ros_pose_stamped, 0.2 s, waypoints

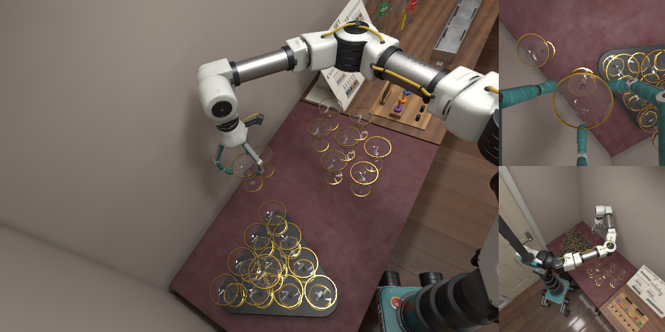R 588 -335 291, 0 0 -100, 9 100 0, 81, tips 0 -46 199, 41 24 199, -41 24 200. Base. Camera 378 147 1069, 21 -51 -83, -98 -7 -20
pose: {position: {x: 0.5879, y: -0.3347, z: 0.2905}, orientation: {x: -0.045, y: -0.999, z: -0.001, w: 0.001}}
gripper: {position: 0.0814}
thumb: {thumb_x: 0.0000, thumb_y: -0.0463, thumb_z: 0.1990}
index: {index_x: 0.0412, index_y: 0.0238, index_z: 0.1993}
middle: {middle_x: -0.0411, middle_y: 0.0238, middle_z: 0.1995}
base: {forward: 0.0000, left: 0.0000, turn_left: 0.000}

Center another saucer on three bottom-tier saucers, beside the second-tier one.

pose: {position: {x: 0.6090, y: -0.2681, z: 0.2997}, orientation: {x: -0.045, y: -0.999, z: -0.002, w: 0.000}}
gripper: {position: 0.0665}
thumb: {thumb_x: 0.0000, thumb_y: -0.0311, thumb_z: 0.1971}
index: {index_x: 0.0215, index_y: 0.0124, index_z: 0.1965}
middle: {middle_x: -0.0205, middle_y: 0.0124, middle_z: 0.1966}
base: {forward: 0.0000, left: 0.0001, turn_left: 0.000}
